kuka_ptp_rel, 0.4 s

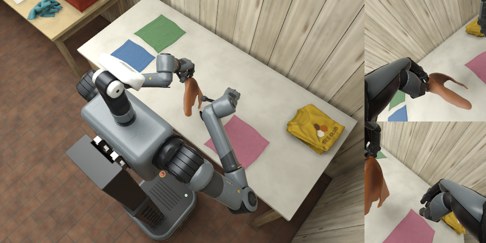R joints 11 48 -34 142 21 -81 53, 460 -115 1163, 4 12 -99, 98 17 6, 10, tips 16 33 123, 25 60 125, 6 59 125, -14 59 121. L joints 17 36 -40 140 10 -102 57, 450 107 1171, -1 1 -100, -100 0 1, 0, tips 18 -44 121, 25 -60 125, 6 -61 125, -13 -53 121. Torso joints 872. Base. Camera -95 -410 2230, 30 32 -90, 66 -75 -4

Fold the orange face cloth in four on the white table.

R: PTP_REL {A1 -4.65, A2 -2.74, A3 0.30, A4 -2.03, A5 -5.21, A6 6.29, A7 4.29}
R: GRIP(17.2)
R: SET_thumb({thumb_x -0.1, thumb_y -2.8, thumb_z -0.1})
R: SET_index({index_x 0.3, index_y 2.4, index_z -0.6})
R: SET_middle({middle_x 0.0, middle_y 4.2, middle_z -0.6})
R: SET_ring({ring_x -0.3, ring_y 4.3, ring_z 0.0})
L: PTP_REL {A1 1.26, A2 -0.68, A3 1.47, A4 -3.25, A5 -0.10, A6 0.18, A7 0.96}
L: GRIP(0.0)
